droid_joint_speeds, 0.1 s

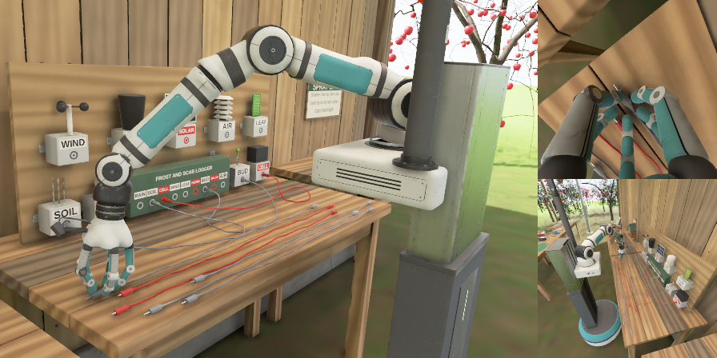R joints -54 67 68 10 38 134, 446 569 25, -1 16 -99, 3 -99 -16, 30, tips 0 -23 146, 22 -7 146, 13 19 146, -13 18 147, -22 -7 146. Torso joints 766. Base. Camera -370 1099 514, 58 -78 -25, -79 -60 6

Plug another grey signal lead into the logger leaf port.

[0.00, 0.07, -0.05, 0.00, -0.01, 0.00, 0.81, 0.000, 0.000, 0.000, 0.000, 0.000, 0.000, 0.000, 0.000, 0.000, 0.000, 0.000, 0.000, 0.000, 0.000, 0.000, 0.000, 0.000, 0.000, 0.00]
